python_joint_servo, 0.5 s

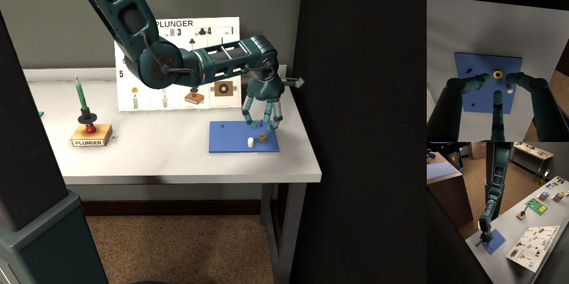R joints 24 15 73 24 -55 140, 501 -148 64, 0 0 -100, -99 -13 0, 34, tips 0 -25 153, 22 13 152, -22 13 153. Torso joints 845. Base. Camera -256 -487 585, 67 46 -58, 55 -84 -2
arm.servo_j([0.420, 0.266, 1.268, 0.418, -0.954, 2.452])
arm.gripper.move(0.034)
arm.move_thumb(0.000, -0.025, 0.153)
arm.move_index(0.022, 0.013, 0.152)
arm.move_middle(-0.022, 0.013, 0.153)
torso.move(0.845)
base.move(0.000, 0.000, 0.000)

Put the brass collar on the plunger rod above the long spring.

arm.servo_j([0.420, 0.266, 1.267, 0.419, -0.953, 2.451])
arm.gripper.move(0.027)
arm.move_thumb(0.000, -0.023, 0.153)
arm.move_index(0.020, 0.012, 0.153)
arm.move_middle(-0.020, 0.011, 0.153)
